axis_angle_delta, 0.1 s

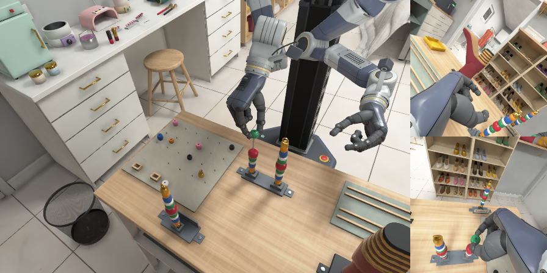R 562 42 189, 16 34 -93, 91 -42 0, 8, tips 16 29 125, 15 61 126, 7 44 65, -10 42 57, -21 41 52. L 473 235 174, 78 -60 -18, -61 -79 0, 21, tips 16 -21 125, 15 -72 125, 7 -44 74, -10 -40 66, -22 -39 60. Base. Camera 992 237 652, -55 -45 -71, -55 83 -9

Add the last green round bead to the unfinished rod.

right position: 0.0 0.0 -0.4; gripper: 0.0; thumb: 0.1 0.9 -0.2; index: 0.1 -0.9 -0.2; middle: 0.0 0.0 0.0; ring: 0.0 0.0 0.0; little: 0.0 0.0 0.0
left position: 0.0 0.0 0.0; rotation: 0.58 0.81 0.03 0.1; gripper: 2.1; thumb: 0.0 0.1 0.0; index: 0.0 0.0 0.0; middle: 0.0 0.0 0.0; ring: 0.0 0.0 0.0; little: 0.0 0.0 0.0
base: 0.0 0.0 0.0
